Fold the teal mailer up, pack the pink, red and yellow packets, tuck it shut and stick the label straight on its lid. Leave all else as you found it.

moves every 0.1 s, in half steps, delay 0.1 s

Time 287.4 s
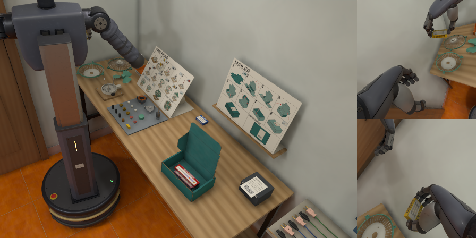C542 R367718689480592532417467545056t516511624i521583625m504581625r488575622l473578609e458721630 L323719652500600500498500400053t515487624i521420625m504419625r487419622l473417610e244680607

hold
R502500499498500501500
Rt500515499r500501500
hold
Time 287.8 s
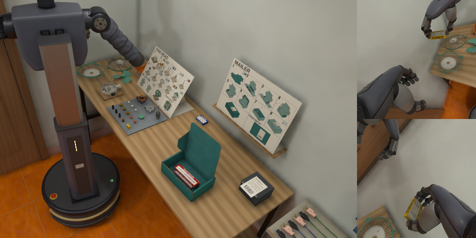C542 R367718688479593532417466544056t515511624i521583625m504581625r487575622l473578609e458721630 L324719652500600500498500400053t515487624i521420625m504419625r487419622l473417610e244680607

hold
B497500500
B492500500
B485500501
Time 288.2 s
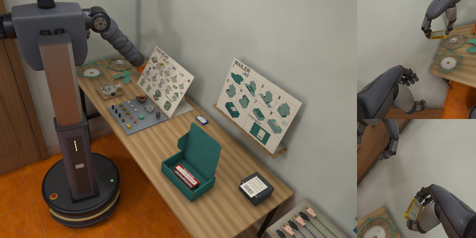C542 R367719688479593531417466544056t515512624i521583625m504582625r487576621l473578609e459721629 L324719652500600500498500400053t515487624i521420625m504419625r487419622l473417610e245680605

B479500501
B473500501
B467500501
B461500502
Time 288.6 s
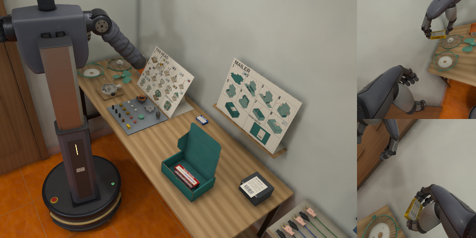C542 R371718677479593531417466544056t515512624i521583625m504582625r487576621l473578609e463721619 L328719641500600500498500400053t515487624i521420625m504419625r487419622l473417610e249680595

B456500502
B452500502
B448500502
B443500503
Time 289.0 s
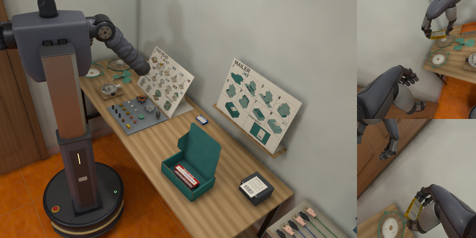C542 R379718658479593531416466544056t515512624i521583625m504582625r487576621l473578609e471721600 L336719621500600500498500400053t515487624i521420625m504419625r487419622l473417610e258680575

Rt501516498i500490499m499495499 B439500503
B436500503
B433500503
B430500503
